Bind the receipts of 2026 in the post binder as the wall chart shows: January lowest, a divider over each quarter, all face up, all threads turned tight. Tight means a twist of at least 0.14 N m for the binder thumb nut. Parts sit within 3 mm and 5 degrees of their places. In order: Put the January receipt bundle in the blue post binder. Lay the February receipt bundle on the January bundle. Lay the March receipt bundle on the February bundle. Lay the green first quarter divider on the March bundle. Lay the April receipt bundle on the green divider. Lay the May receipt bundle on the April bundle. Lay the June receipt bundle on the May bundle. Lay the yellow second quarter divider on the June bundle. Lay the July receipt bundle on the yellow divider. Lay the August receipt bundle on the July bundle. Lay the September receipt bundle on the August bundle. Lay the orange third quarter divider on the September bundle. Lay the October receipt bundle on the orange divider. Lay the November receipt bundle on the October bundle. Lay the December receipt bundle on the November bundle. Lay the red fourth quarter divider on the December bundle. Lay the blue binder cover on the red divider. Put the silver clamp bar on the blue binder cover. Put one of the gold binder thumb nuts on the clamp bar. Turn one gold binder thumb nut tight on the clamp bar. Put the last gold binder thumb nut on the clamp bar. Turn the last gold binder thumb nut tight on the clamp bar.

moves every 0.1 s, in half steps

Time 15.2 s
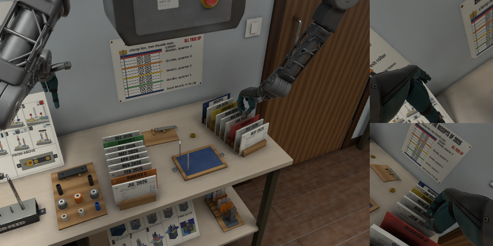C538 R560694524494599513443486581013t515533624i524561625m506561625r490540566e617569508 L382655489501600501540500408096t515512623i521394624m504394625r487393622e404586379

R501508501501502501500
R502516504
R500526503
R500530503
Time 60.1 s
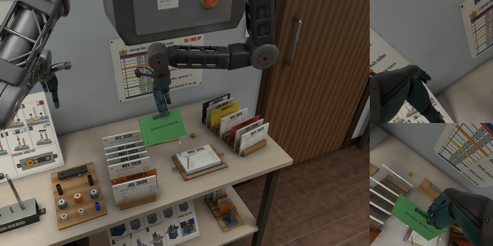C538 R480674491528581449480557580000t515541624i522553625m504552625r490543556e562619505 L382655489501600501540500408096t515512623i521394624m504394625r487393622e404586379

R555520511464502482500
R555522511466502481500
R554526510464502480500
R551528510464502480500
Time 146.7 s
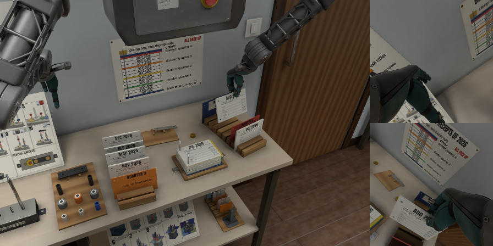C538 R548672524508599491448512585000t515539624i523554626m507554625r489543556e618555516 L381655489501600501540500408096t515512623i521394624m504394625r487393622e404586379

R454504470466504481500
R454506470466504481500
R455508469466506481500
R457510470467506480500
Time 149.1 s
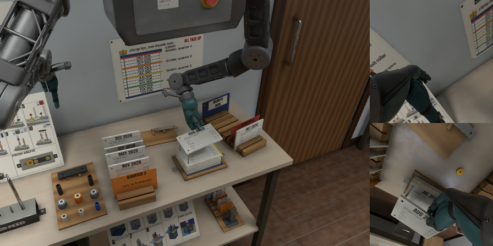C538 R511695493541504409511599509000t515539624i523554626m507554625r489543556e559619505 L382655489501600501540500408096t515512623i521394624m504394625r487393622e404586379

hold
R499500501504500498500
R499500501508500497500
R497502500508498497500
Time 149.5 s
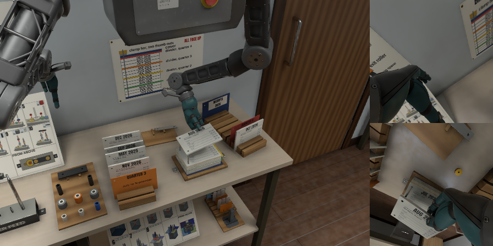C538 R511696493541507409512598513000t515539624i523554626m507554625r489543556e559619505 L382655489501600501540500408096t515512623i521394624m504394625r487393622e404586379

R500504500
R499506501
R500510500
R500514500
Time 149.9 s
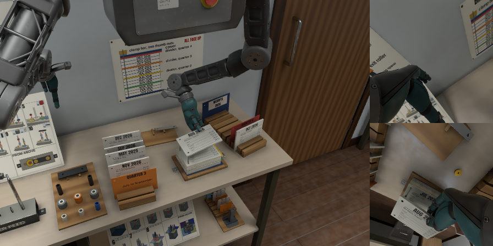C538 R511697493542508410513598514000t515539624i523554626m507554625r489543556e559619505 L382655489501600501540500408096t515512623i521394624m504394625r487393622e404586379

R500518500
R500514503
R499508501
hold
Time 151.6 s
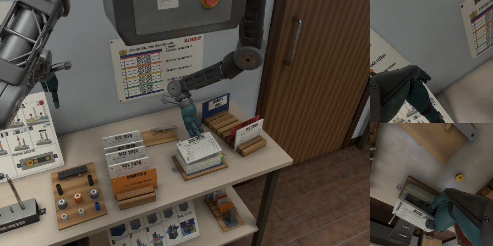C538 R510705495542508410513598514011t515535624i524560626m506561625r489543556e553620507 L382655489501600501540500408096t515512623i521394624m504394625r487393622e404586379

R488496527
R485488533
R484478534
R488476527i500502500m500500501r500499502
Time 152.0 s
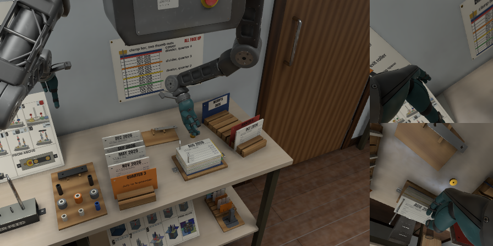C538 R508702500542508410513598514010t515535624i524560626m506560625r489543556e550620510 L382655489501600501540500408096t515512623i521394624m504394625r487393622e404586379

R495486514t500499500i500501500r500499505
hold
Rm500501500r501499505
Rr501499505
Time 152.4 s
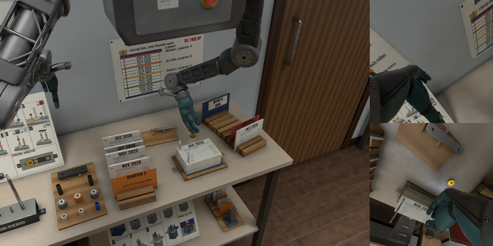C538 R507701502542508410513598514012t515534624i524561626m506560626r490541562e551620510 L382655489501600501540500408096t515512623i521394624m504394625r487393622e404586379

R499498501503500503500t500499501
R499482501514500508500r500499503
R499462501529500513500t500499500
R499452501534498516500
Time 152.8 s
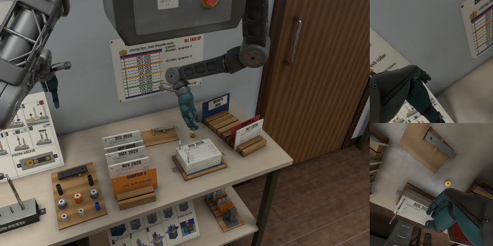C538 R507696503541523412506596527013t515533625i524561626m506561625r490540565e558619509 L382655489501600501540500408096t515512623i521394624m504394625r487393622e404586379

R496450502536498518500r500500501
R487454499534498519500
R481460491536498518500e548486490
R470470485537496513500
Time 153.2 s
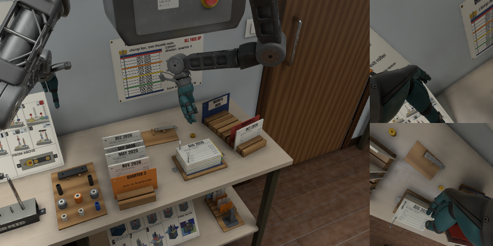C538 R504689503539549422494586551013t515533624i524561626m506561625r490540566e570616506 L382655489501600501540500408096t515512623i521394624m504394625r487393622e404586379

R457476481537496508500
R444484474538494503500
R436490469540494502500
R431494465540494502500
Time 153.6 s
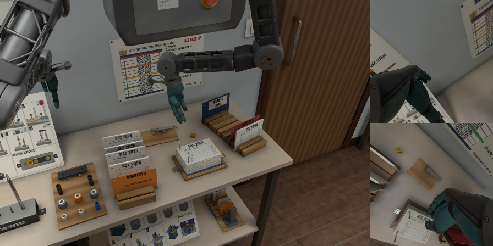C538 R492687498540570440490568572013t515533624i524561626m506561625r490540566e567618503 L382655489501600500540500408096t515512623i521394624m504394625r487393622e404586379

R428496465538494503500
R427496464540494505500
R428496465538494509500
R430498466534496516500
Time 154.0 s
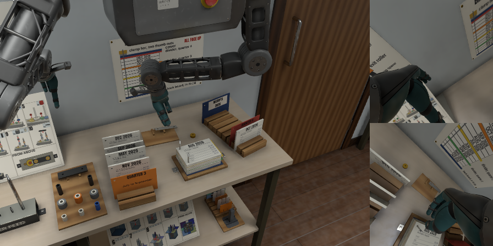C538 R478686492538585463484546587013t515533624i524561626m506561625r490540566e555621497 L381655489501600500540500408096t515512623i521394624m504394625r487393622e404586379

R431500468529496525500e467504485
R433500466528494529500e473502488
R434500465528494532500e474502486
R434504465528494532500e473504482
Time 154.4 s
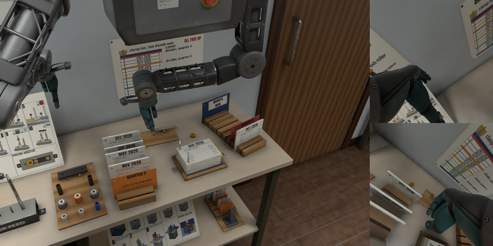C538 R465687487523595480474526593013t515533624i524561626m506561625r490540566e549622494 L381655489501600500540500408096t515512623i521394624m504394625r487393622e404586379

R436506466528494529500e468504481
R440514470527496526500e461502480
R444522472529496525500
R448536473530496521500
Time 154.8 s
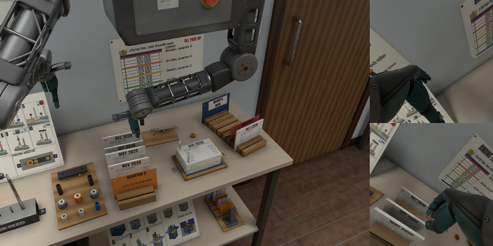C538 R450690481503600503468498595013t515533624i524561626m506561625r490540566e541622490 L382655489501600500540500408096t515512623i521394624m504394625r487393622e404586379

R454542476530498518500
R473530485520498511500
R490512496
hold
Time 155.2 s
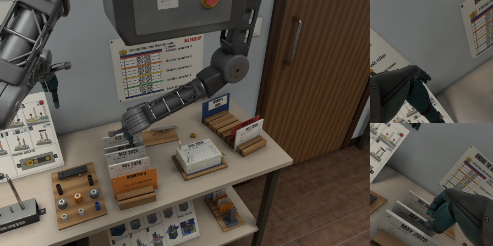C538 R445695479497599515467485593013t515533624i524561626m506561625r490540566e533621485 L382655489501600501540500408096t515512623i521394624m504394625r487393622e404586379

hold
hold
R500504500
R500512503497502500500
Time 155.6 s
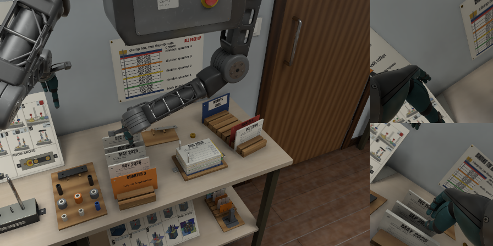C538 R445696479497599514467486593013t515533624i524561626m506561625r490540566e533621485 L382655489501600501540500408096t515512623i521394624m504394625r487393622e404586379

R499522501
R500528500
R501526499
R501520499
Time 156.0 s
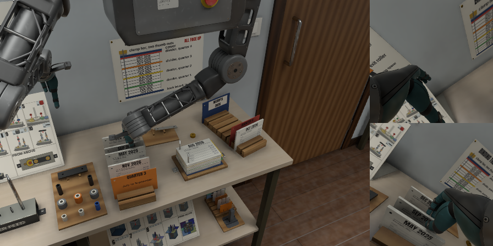C538 R445701479497599513468487594013t515533624i524561626m506561625r490540566e532621484 L381655489501600500540500408096t515512623i521394624m504394625r487393622e404586379

R500512500
R499508499
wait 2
Rt501499501
Rt501504501i500494500m500495500
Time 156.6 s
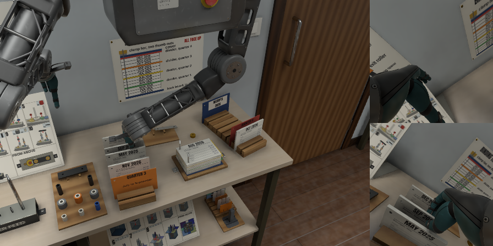C538 R445702479497599513468487594012t514534624i524561626m506561625r490540566e531621484 L382655489501600501540500408096t515512623i521394624m504394625r487393622e404586379

hold
Rt500506500i500493500m500494500
Rt500506499i500493499m500494499
Rt500502499i500498499m500494499
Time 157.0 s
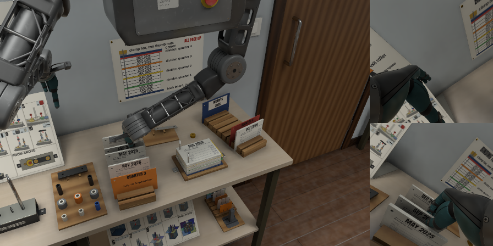C538 R445703479497599513468487594003t515537625i524555626m507555626r490540566e531621484 L382655489501600501540500408096t515512623i521394624m504394625r487393622e404586379

Rt501510497i499494498m499496498r500500499
Rt502519492i498491496m499494496r500500497
Rt503527489i497488495m499491494
Rt503525490r500500497
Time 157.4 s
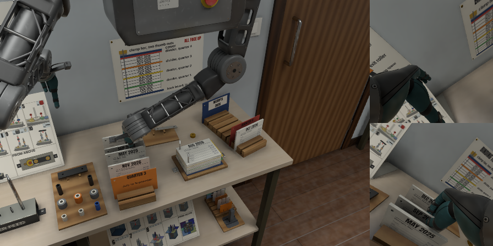C538 R445703479497599513468487594001t515538625i525554626m506554625r490540564e531621484 L382655489501600501540500408096t515512623i521394624m504394625r487393622e404586379

R500496500r500500497
R500478500m499490495
R501454501i496487495r500500497e516504512
R500422500e526504516
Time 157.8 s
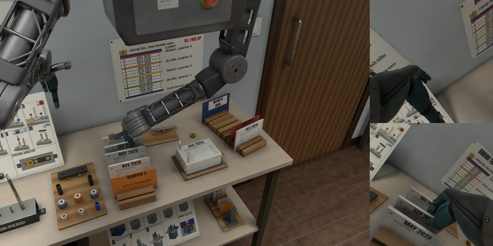C538 R445698479497599513468487594000t515539624i524554626m506554625r490540561e533621485 L382655489501600501540500408096t515512623i521394624m504394625r487393622e404586379

R500396500r500501497e527504515
R500384500e526502511
R504390501499500499500e521502509
R523424508489500495500r500501498
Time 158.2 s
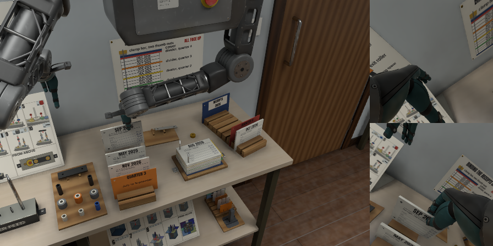C538 R446676479497599512468487594000t515539624i523554626m506554625r490541558e538622488 L382655489501600501540500408096t515512623i521394624m504394625r487393622e404586379

R543464513476500488500
R558492520469502484500
R561500520464502482500
R561504520463502484500
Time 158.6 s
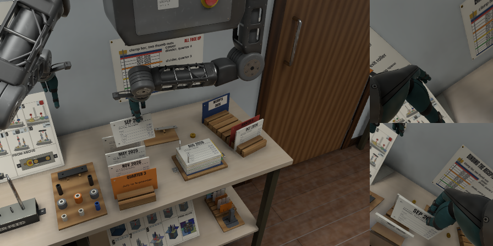C538 R456672481507599492469510594000t515539624i523554626m506554625r490542556e548622490 L382655489501600501540500408096t515512623i521394624m504394625r487393622e404586379

R563504521461500483500e551494521
R564506520461500483500e547492523
R563506521464502482500e544492520
R560508518463502484500
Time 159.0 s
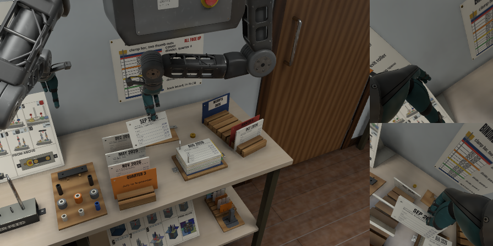C538 R468673484517594469471535589000t515539624i523554626m506554625r490542556e559620494 L381655489501600501540500408096t515512623i521394624m504394625r487393622e404586379

R560510518461500483500
R558514520461500483500
R557518518463502481500
R553520517463502481500
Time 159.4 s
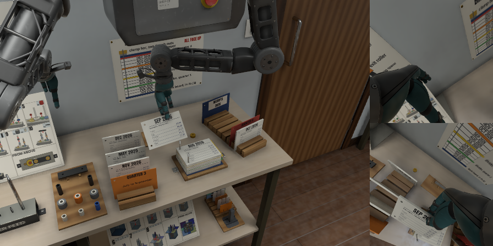C538 R482675487528577443479563575000t515539624i523554626m506554625r490542556e566619497 L382655489501600501540500408096t515512623i521394624m504394625r487393622e404586379

R551522516463502481500
R550526517463502484500
R550530517463500484500
R548532516463500481500
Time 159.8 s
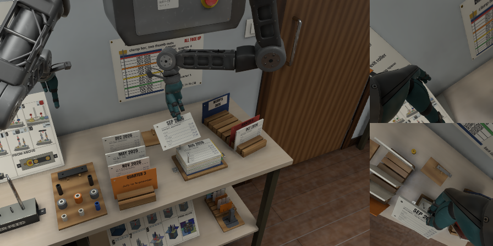C538 R491679489534559427487580558000t515539624i523554626m506554625r490542556e568618499 L382655489501600501540500408096t515512623i521394624m504394625r487393622e404586379

R547534517463502481500
R547534514463502481500
R547534514464502482500
R546536513464500482500
